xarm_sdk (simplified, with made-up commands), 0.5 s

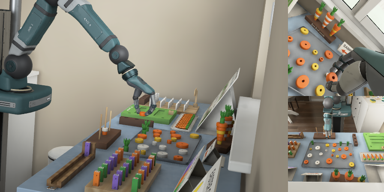R 617 -38 122, 1 0 -100, 100 -10 1, 20, tips 15 29 124, 24 64 125, 6 65 125. Base. Camera 1016 -1806 515, -22 96 -18, 97 24 10
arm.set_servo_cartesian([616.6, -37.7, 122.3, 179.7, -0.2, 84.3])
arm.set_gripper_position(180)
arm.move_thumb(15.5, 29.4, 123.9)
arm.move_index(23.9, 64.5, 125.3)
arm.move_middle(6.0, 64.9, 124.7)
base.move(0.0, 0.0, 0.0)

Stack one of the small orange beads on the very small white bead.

arm.set_servo_cartesian([507.4, -93.3, 161.7, 180.0, -0.2, 76.6])
arm.set_gripper_position(49)
arm.move_thumb(16.4, 40.9, 121.0)
arm.move_index(22.8, 58.0, 123.5)
arm.move_middle(5.6, 59.6, 122.9)
